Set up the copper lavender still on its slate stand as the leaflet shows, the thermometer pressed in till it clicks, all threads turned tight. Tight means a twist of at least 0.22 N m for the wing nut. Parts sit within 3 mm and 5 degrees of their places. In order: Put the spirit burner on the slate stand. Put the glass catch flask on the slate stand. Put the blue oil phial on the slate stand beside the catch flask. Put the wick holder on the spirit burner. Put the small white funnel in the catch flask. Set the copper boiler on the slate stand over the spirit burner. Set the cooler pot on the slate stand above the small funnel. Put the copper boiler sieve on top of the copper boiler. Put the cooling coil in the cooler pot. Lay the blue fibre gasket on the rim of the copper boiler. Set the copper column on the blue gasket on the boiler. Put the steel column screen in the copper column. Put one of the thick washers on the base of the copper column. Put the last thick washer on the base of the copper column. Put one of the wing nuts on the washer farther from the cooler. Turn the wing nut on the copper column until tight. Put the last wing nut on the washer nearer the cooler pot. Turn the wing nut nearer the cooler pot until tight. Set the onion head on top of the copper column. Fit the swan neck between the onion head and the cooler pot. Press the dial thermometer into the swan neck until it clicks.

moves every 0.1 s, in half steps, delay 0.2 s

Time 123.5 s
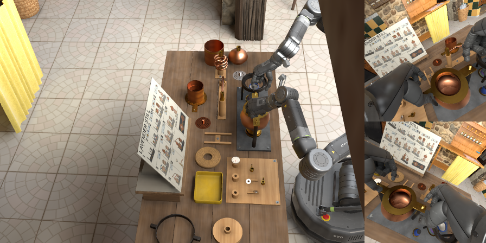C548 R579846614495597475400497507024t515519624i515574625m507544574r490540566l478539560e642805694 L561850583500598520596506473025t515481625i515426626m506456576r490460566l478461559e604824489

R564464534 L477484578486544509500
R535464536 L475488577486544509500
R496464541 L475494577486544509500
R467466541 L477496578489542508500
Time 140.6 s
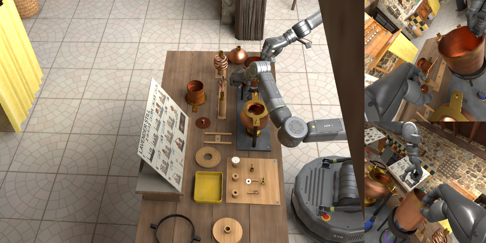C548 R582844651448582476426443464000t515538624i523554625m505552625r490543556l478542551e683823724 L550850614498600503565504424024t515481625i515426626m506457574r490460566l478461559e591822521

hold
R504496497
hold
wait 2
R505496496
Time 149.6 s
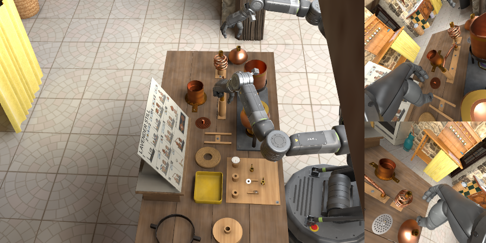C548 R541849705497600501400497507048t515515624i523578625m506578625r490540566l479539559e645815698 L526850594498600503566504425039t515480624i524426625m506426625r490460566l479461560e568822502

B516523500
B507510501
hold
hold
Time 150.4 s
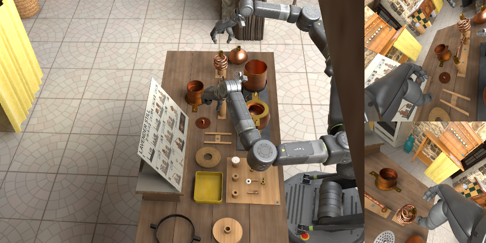C548 R532849698496600500400496507048t515515624i523578625m506578625r490540566l479539559e635815690 L517850587497600503566504425039t515480624i524426625m506426625r490460566l479461560e558822494

hold
hold
hold
hold
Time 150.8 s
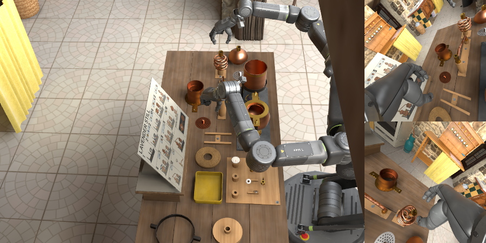C548 R532849698496600500400496507048t515515624i523578625m506578625r490540566l479539559e635815690 L517850586498600503566504425039t515480624i524426625m506426625r490460566l479461560e558822494

L499506502
L499518511
L498536526
L493552539
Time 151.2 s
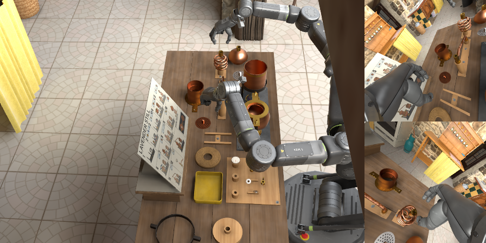C548 R532849698496600500400496507048t515515624i523578625m506578625r490540566l479539559e635815690 L516852587498600503566504425039t515480624i524426625m506426625r490460566l479461560e558823495

L490568549
L487580554
L485586555
L482586552500502500500e500538556
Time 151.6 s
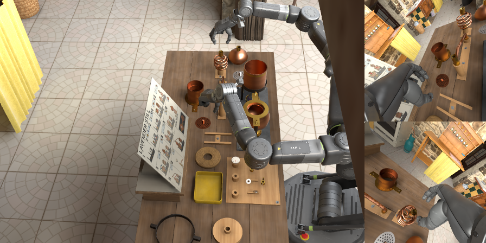C548 R532849698496600500400496507048t515515624i523578625m506578625r490540566l479539559e635815690 L514865598498600503566503425039t515480624i524426625m506426625r490460566l479461560e556829504

L479584548
L477578540
L475568525
L476554512
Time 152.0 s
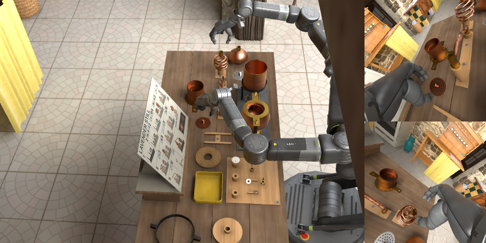C548 R532849698496600500400496507048t515515624i523578625m506578625r490540566l479539559e635814690 L510883608499600502565503424039t515480624i524426625m506426625r490460566l479461560e557838515

L482534504
L489520499
L495508497501500503500
hold
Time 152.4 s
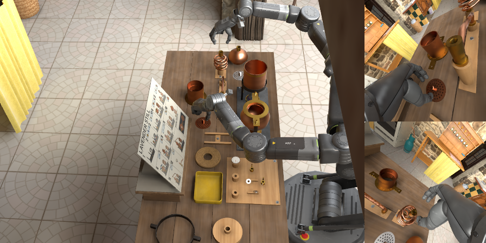C548 R532849698496600500400496507048t515515624i523578625m506578625r490540566l479539559e635814690 L505892610498600502565503424039t515480624i524426625m506426625r490460566l479461560e557843520

hold
hold
L504506497t500494500i500504500m500504500
L503516499
L501526498i500504500m500504500
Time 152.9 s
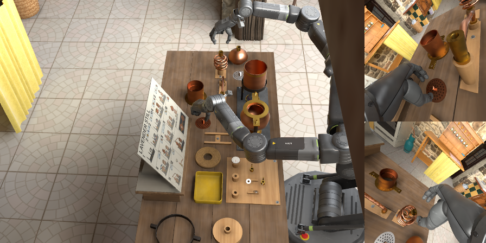C548 R532849698496600500400496507048t515515624i523578625m506578625r490540566l479539559e635814690 L505893610497600503565504424037t515479625i524427625m506427625r490460566l479461560e558843520

L501530498t500495500i500504500m500504500
L502524496t500496500i500504500m500504500
L504514497t500496500i500504500m500504500
Lt500496500i500504500m500504500
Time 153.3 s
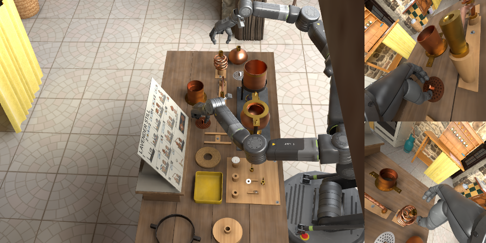C548 R532849698496600500400496507048t515515624i523578625m506578625r490540566l479539559e635815690 L505899610498600503565503424025t515472625i524432625m506432625r490460566l479461560e558846520

Lt500496500i500504500m500504500
Lt500496500i500504500m500504500
Lt500495500i500504500m500504500
L501498498t500495500i500504500m500504500
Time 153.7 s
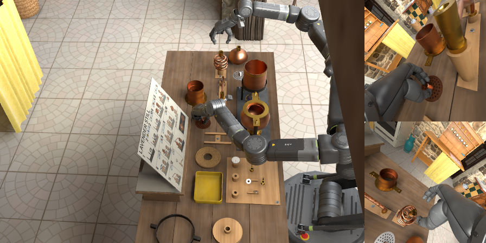C548 R532849698496600500400496507048t515515624i523578625m506578625r490540566l479539559e635814690 L505900610497600502565504424015t515468625i524437625m506437625r490460566l479461560e558847520

Lt500495500i500504500m500504500
Lt500499499i500504500m500504500
Lt500500499i500499500m500504500
Lm500505500
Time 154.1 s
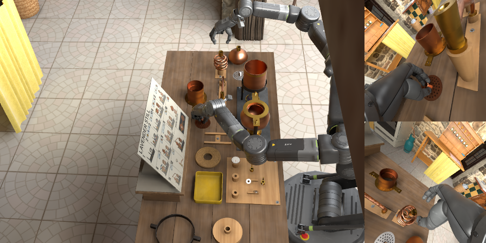C548 R532849698496600500400496507048t515515624i523578625m506578625r490540566l479539559e635814690 L505900610497600503565504424008t515465625i524440626m506442625r490460566l479461560e558847520

Lm500505500
Lt500497499i500503499m500501499
Lt500493498i499505499m500501498r500499498l500500498
Lt500492498r500500497
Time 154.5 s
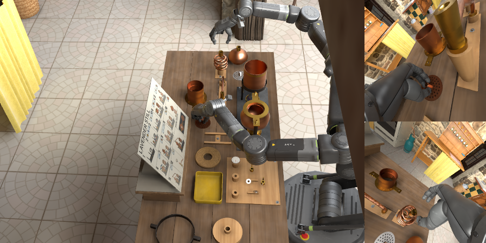C548 R532849698496600500400496507048t515515624i523578625m506578625r490540566l479539559e635814690 L505900610497600503565504424007t515465624i524439625m506446625r490460566l479461560e558847520

Lt501491498i499505499m500502499l501500497
Lt501491497i499506498m500503499r500500497
Lt502490497i499507498r500500497l501499498
L501494498t502489496i499508497m499504498r500500497l501500498
L501484498r500500497l500500498e498488504
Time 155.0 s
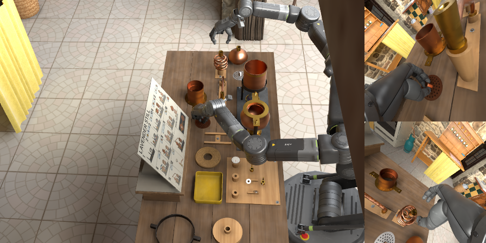C548 R532849698496600500400496507048t515515624i523578625m506578625r490540566l479539559e635814690 L505900610497600503565504424004t515463624i524440625m506446624r490460563l479461557e558847520

L504470497r500500497l500500498e496480500
L513446493t502489496i498509497m500501500l500500498e494472490
L523424490t502491497m501499501r500499497l500499498e492464480
L537406486t503490497m501500501l500499498e493456471
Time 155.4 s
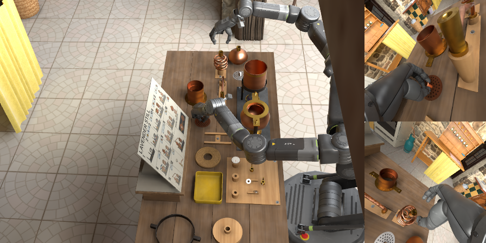C548 R532849698496600500400496507048t515515624i523578625m506578625r490540566l479539559e635815690 L505897610498600502565503424002t514462623i525440625m505449623r490460559l479460554e557843519

L552402482t503488497i497511497m500501500e493452467
L560402480t503487495i497512496m500502499r499499499l500499499e496450464
L566408478l500499499e499452468
L571408476t503486495i498514495m500503499r499499499e501454469
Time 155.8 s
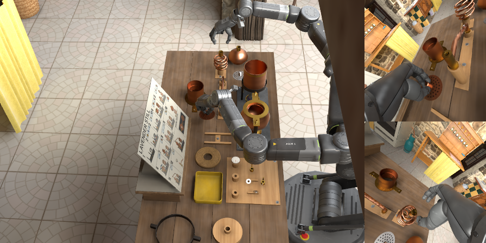C548 R532849698496600500400496507048t515515624i523578625m506578625r490540566l479539559e635815690 L514878607497600503565504424002t514461624i524440626m506449624r490459557l479459552e556834511

L576412476r500498499e502456474
L581418475e504456475
L585424472e506456476
L588434470e507460474
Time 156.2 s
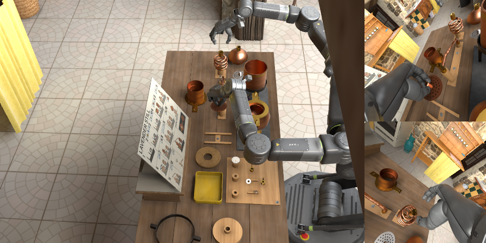C548 R532849698496600500400496507048t515515624i523578625m506578625r490540566l479539559e635815690 L528860603497600503565504424001t514461623i525441626m506450623r490458556l478458551e557824504

L595440469t505486495m500501500e508464477
L599454466e508468480
L601470467e507474486
L587492471i496514495e505484487
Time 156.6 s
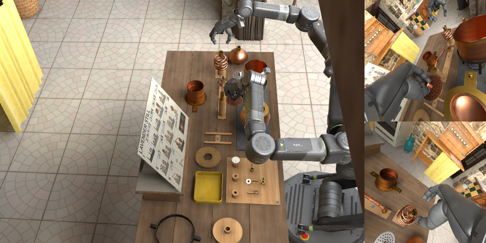C548 R532849698496600500400496507048t515515624i523578625m506578625r490540566l479539559e635814690 L550846596497600503565504424000t514461623i526441626m506450624r490457556l478458551e558816498

L570512478
L546530486
L525542491
L512538495
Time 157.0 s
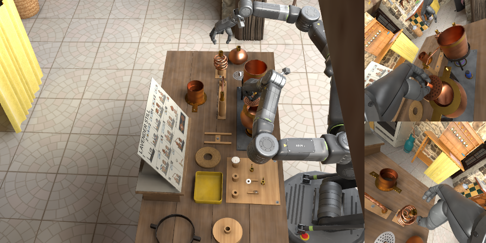C548 R532849698496600500400496507048t515515624i523578625m506578625r490540566l479539559e635815690 L564847592497600503565504424001t514461623i525441626m506450624r490457556l478458551e559815496

L506524497501500498500t505485495i496515494m500499500
L504510497
L501502498
hold
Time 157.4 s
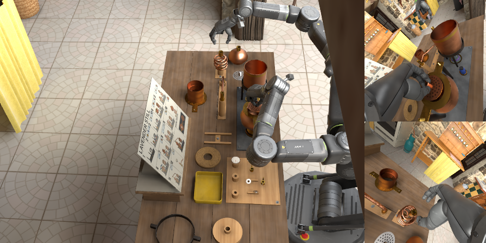C548 R532849698496600500400496507048t515515624i523578625m506578625r490540566l479539559e635815690 L566854591498600503565504424001t514461624i525440626m506450624r490457556l478458551e558818496

L501498498
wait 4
L500498496
Lt506486494m500499501
hold
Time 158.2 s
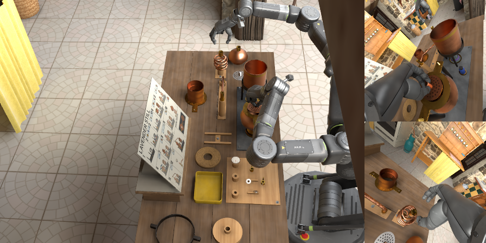C548 R532849698496600500400496507048t515515624i523578625m506578625r490540566l479539559e635815690 L566854591498600503565504424001t514461624i524440626m506449624r490457556l478458551e558818496

hold
L502498496
L502500496503500499500
L501504494504500497500
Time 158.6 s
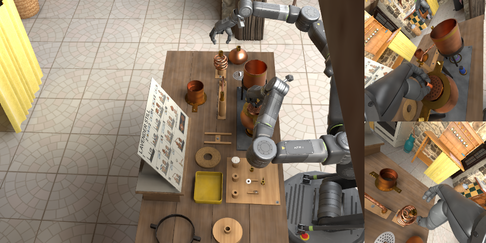C548 R532849698496600500400496507048t515515624i523578625m506578625r490540566l479539559e635815690 L566854591498600503565504424001t515461623i524440626m506449624r490457556l478458551e558819496

L500506496504500497500
L502508496503500499500
L502510496
L502510496
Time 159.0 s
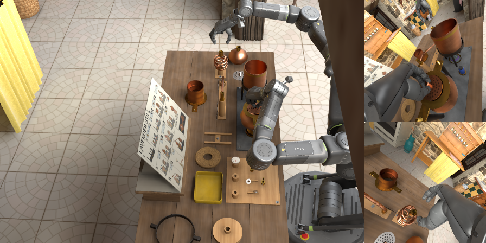C548 R532849698496600500400496507048t515515624i523578625m506578625r490540566l479539559e635815690 L566856591499600505565504424001t515461623i524440626m506449624r490457556l478458551e558821494

L501508498
L501508498
L502508496
L502504496
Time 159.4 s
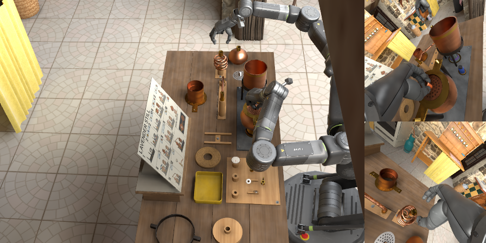C548 R532849698496600500400496507048t515515624i523578625m506578625r490540566l479539559e635815690 L566859591499600505565504424001t515461623i524440626m506449624r490457556l478458551e558822494

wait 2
Lt503493498i498507498
Lt500499500i500500501m500499500
Lt500501500i500499500
Lt500501500i500499500m500498500
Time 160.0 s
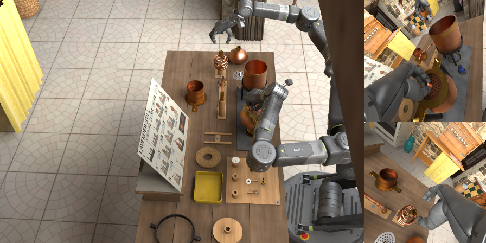C548 R532849698496600500400496507048t515515624i523578625m506578625r490540566l479539559e635815690 L566859591499600505565505424002t515462624i524440626m506449624r490457556l478458551e558823494

Lt500502500i500499499m500497500
Lt500503499i500498499m500496500
Lt501509500i500492499m500485501r500502504l501502502
Li499492499m500482501r500501504l501503503
Lt500507501i499496500m500486501r500502507l501502505
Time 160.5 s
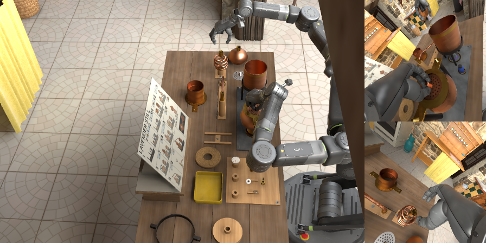C548 R532849698496600500400496507048t515515624i523578625m506578625r490540566l479539559e635815690 L566859591499600505565504424011t515466623i525436626m506444624r490457556l478459551e558823494

Lt500503501i499501500m500496501l500501503
Lm500502500r500500504l500500502
Lr500500502l500500502
Li500501500m501502500r500500502
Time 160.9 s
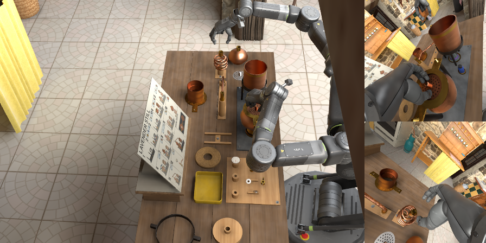C548 R532849698496600500400496507048t515515624i523578625m506578625r490540566l479539559e635815690 L566859591499600505565504424025t515473624i524433625m506432625r490459563l479461556e558823494

hold
Lr500500502l500500502
L501496498r500501501
L501486498
L500474496
L496462482
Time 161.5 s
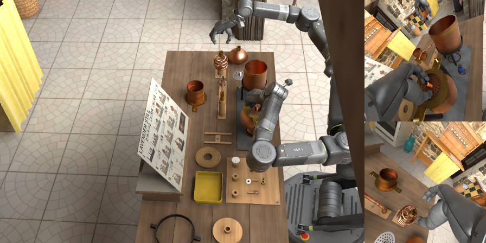C548 R532849698496600500400496507048t515515624i523578625m506578625r490540566l479539559e635815690 L566858591499600505565504424024t515473625i524433625m507434625r490460566l478461559e558822494

L489458465500496500500e511476467
L476466438500490500500e517482441
L464480413498486499500
L456496398498482499500
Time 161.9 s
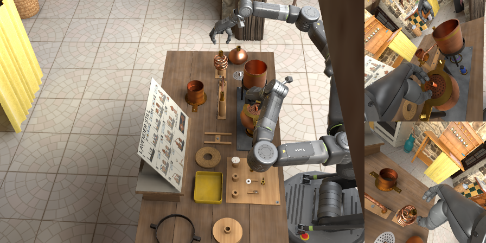C548 R532849698496600500400496507048t515515624i523578625m506578625r490540566l479539559e635815690 L564851586499600505566505425024t515473625i524433625m507434625r490460566l478461559e560818487

L455504393498478499500
L457510394498474499500
L457512396498472499500
L457516396498472499500e554514420
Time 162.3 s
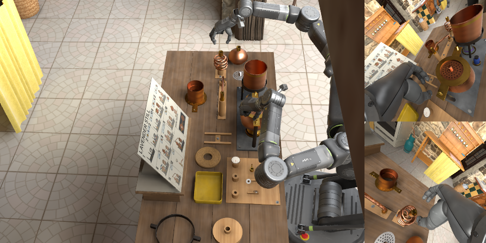C548 R532849698496600500400496507048t515515624i523578625m506578625r490540566l479539559e635815690 L554851562499600504578504438024t515473625i524433625m507434625r490460566l478461559e568822467

L457518396498470499500
L456518395498468499500
L456520395496468498500
L456520395496470498500
